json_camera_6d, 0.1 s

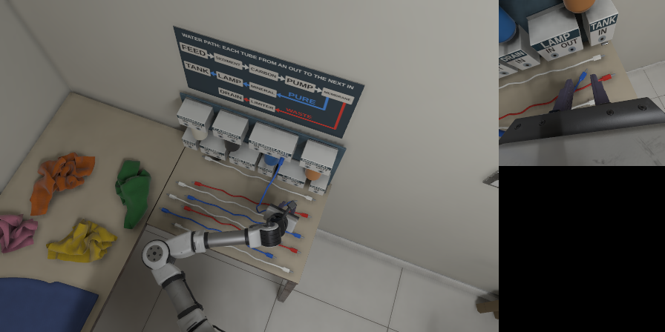R 142 151 1482, 34 -30 89, 89 42 -20, 32. Base. Camera 1535, -1 -40 -91
{"arm": {"position": [0.142, 0.151, 1.482], "rotation": [0.318, -0.855, -0.409, 0.885, 0.423, -0.195], "gripper": 0.032}, "base": [0.000, 0.000, 0.000]}

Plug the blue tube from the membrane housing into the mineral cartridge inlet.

{"arm": {"position": [0.120, 0.170, 1.516], "rotation": [0.370, -0.833, -0.412, 0.846, 0.485, -0.223], "gripper": 0.032}, "base": [0.000, 0.000, 0.000]}
